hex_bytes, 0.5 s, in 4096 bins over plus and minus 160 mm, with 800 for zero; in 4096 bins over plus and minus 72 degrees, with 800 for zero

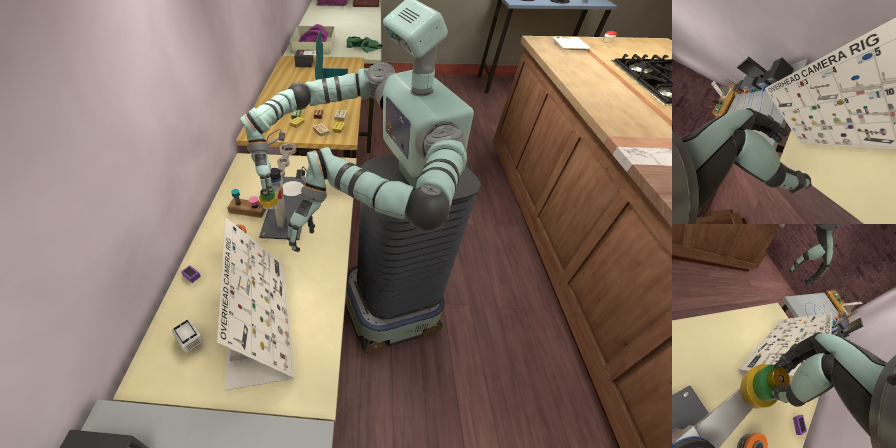R -226 726 907, 0 100 1, 15 1 -99, 19, tips 5 23 104, 18 53 105, 5 57 106. L -93 692 650, 7 100 -4, 56 -1 83, 59, tips 13 -3 105, 18 -75 105, 3 -75 106. Base. Camera 1762, -1 70 71, 100 1 0

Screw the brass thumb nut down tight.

80282380D806801E5AFE18328017F480280280D8008008007F97F380780080080042F800800800800800800800800800800800800
